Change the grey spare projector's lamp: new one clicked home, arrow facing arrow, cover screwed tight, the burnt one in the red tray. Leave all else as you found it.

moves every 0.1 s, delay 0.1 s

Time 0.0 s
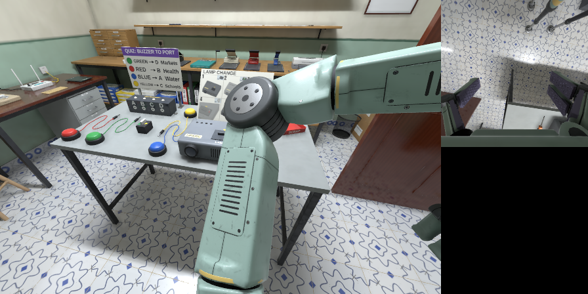C537 R586562276500600500400500504120e515534321 E502537

hold
E490503
E465510
E433519
E408525
E402527
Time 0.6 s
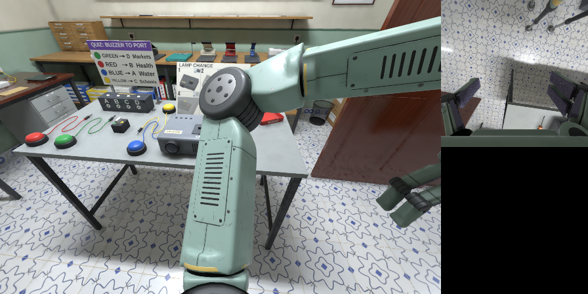C541 R573561295500600500402500482120e494533323 E489541

E419522
hold
hold
hold
hold
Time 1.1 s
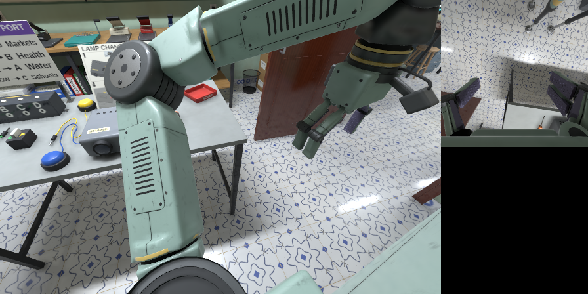C545 R552559313500600500410500455120e468531319 E473545

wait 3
R500499500
R500493500e500493500
R500485500e500484500
R500478500e500478500
R500477500e500478500
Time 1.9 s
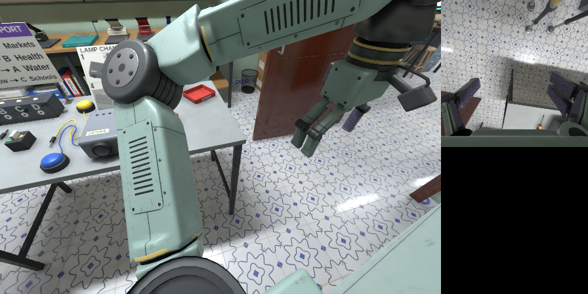C545 R552559314500600500411500455120e468530319 E473545

R500479500e500479500
R500486500e500484500
R500494500
hold
hold
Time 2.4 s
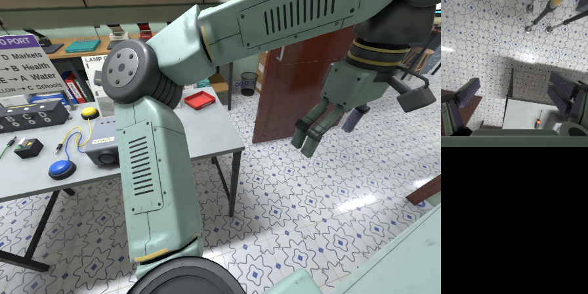C545 R552559314500600500411500455120e468531319 E473545

hold
hold
B501500501
B506497506
B516493515
B527488525
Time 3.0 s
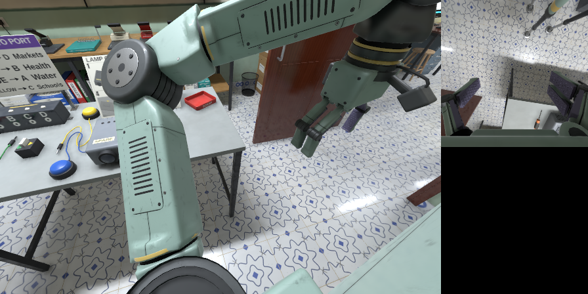C545 R552559314500600500411500455120e467531320 E473545

B538484534
B546481542
B553479548
B558477553
B560476555
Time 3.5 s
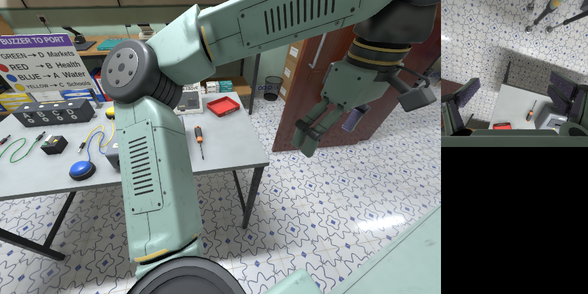C545 R552559314500600500411500455120e465531321 E473545

B562476557
B559477554
B554478550
B550480547
B544482541
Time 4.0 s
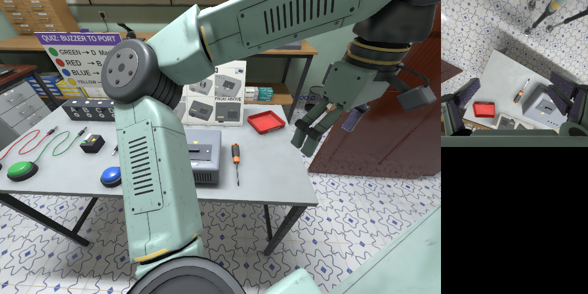C545 R552559314500600500411500455120e465531321 E473545

B533486531
B523490522
B512495512
hold
hold
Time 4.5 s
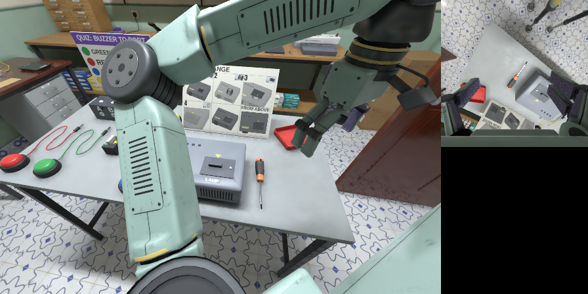C545 R552559313500600500411500455120e468531318 E473545

hold
hold
hold
hold
hold
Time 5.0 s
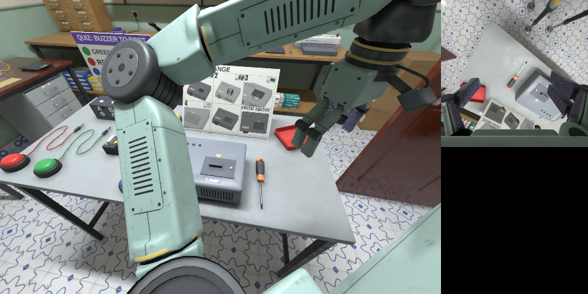C545 R552559314500600500411500455120e468531319 E473545

R497510507500503500460
R493523516500507500460
R489538527500512500460
R486547534500516500460
R484552536500517500460e478531506
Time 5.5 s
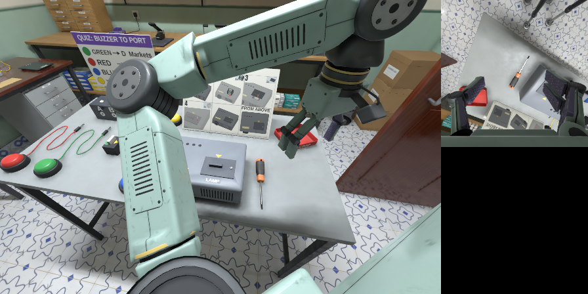C545 R548571322500600500405500468103e465539322 E473545

R483554538500518500460e477525501
R484553538501518500460e478517497
R485553537501517500467e482518498
R485552534501515500500e486525501
R487550530501513500500e489529503
